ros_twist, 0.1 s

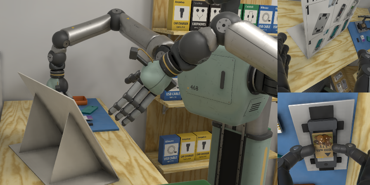R 378 -604 49, 0 1 -100, 92 -39 -1, 27, tips 0 -24 129, 23 92 137, 0 21 130, -23 92 137. L 524 27 269, 26 -74 -63, -67 -60 43, 126, tips 0 76 145, 23 -74 147, 0 -74 147, -23 -74 147. Base. Camera 1088 706 493, -65 -72 -23, -75 66 5

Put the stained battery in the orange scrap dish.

right_twist: {linear: {x: 0.003, y: -0.005, z: 0.017}, angular: {x: 0.00, y: 0.00, z: 0.00}}
right_gripper: {position: 0.013}
right_thumb: {thumb_x: 0.000, thumb_y: 0.010, thumb_z: 0.002}
right_index: {index_x: 0.000, index_y: -0.027, index_z: 0.014}
right_middle: {middle_x: 0.000, middle_y: -0.011, middle_z: 0.001}
right_ring: {ring_x: 0.000, ring_y: -0.049, ring_z: 0.036}
left_twist: {linear: {x: 0.000, y: 0.000, z: 0.000}, angular: {x: 0.00, y: 0.00, z: 0.00}}
left_gripper: {position: 0.126}
left_thumb: {thumb_x: 0.000, thumb_y: 0.000, thumb_z: 0.000}
left_index: {index_x: 0.000, index_y: 0.000, index_z: 0.000}
left_middle: {middle_x: 0.000, middle_y: 0.000, middle_z: 0.000}
left_ring: {ring_x: 0.000, ring_y: 0.000, ring_z: 0.000}
cmd_vel: {linear: {x: 0.000, y: 0.000}, angular: {z: 0.00}}
